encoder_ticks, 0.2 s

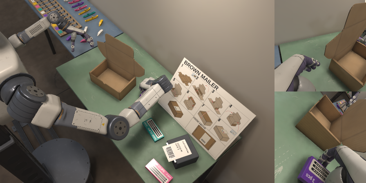R joints 42 27 -33 58 78 -78 -94, 613 -222 820, 17 2 -98, -11 99 0, 50, tips 15 14 124, 23 79 125, 6 79 125, -10 41 57, -22 41 52. L joints 9 34 -3 103 71 -74 12, 494 220 918, -23 -61 -76, -97 24 10, 96, tips 15 12 123, 21 -106 124, 4 -106 125, -12 -106 122, -28 -105 102. Torso joints 761. Base. Camera 59 -784 1927, 38 45 -81, 76 -65 0
2523,2355,1671,2705,2930,1162,973,50,15,14,124,23,79,125,6,79,125,-10,41,57,-22,41,52,2148,2439,2016,3217,2859,1203,2190,96,15,12,123,21,-106,124,4,-106,125,-12,-106,122,-28,-105,102,761,0,0,2048

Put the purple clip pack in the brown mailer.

2501,2393,1688,2820,2924,1155,1081,35,16,32,121,23,70,124,6,70,123,-10,42,56,-21,41,51,2148,2439,2016,3218,2859,1203,2190,96,15,12,123,21,-105,124,4,-106,125,-12,-107,122,-28,-105,102,761,0,0,2048
